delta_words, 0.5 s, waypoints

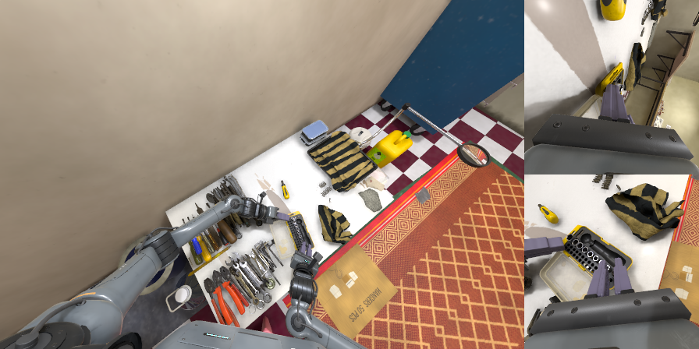R 189 817 24, 30 71 63, 91 0 -42, 15. L 116 846 155, 87 48 -10, 47 -88 -5, 0. Base. Camera 881, 0 91 41, 100 0 0

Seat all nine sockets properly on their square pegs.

R left 1 down 2 near 3 tipnear 16 ccw 10 tipleft 3 close 15 L left 2 down 8 near 3 tipleft 1 open 1 B500500500
